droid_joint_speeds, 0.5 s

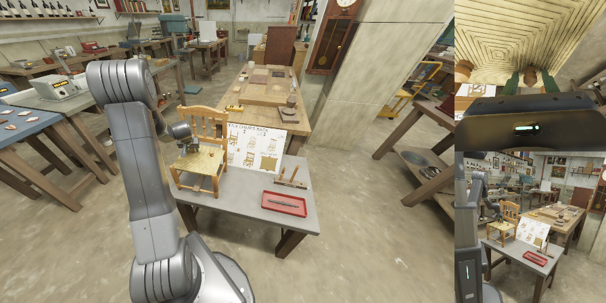R joints 30 42 91 -12 23 22, 522 -360 225, 31 -27 -91, 66 75 0, 49. Torso joints 407. Base. Head -43 42. Camera -107 -58 816, 54 -50 -67, -68 -73 0

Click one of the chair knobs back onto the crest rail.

[0.00, 0.00, 0.01, -0.01, -0.01, 0.01, 1.00, 0.000, 0.000, 0.000, 0.000, 0.00, 0.00]
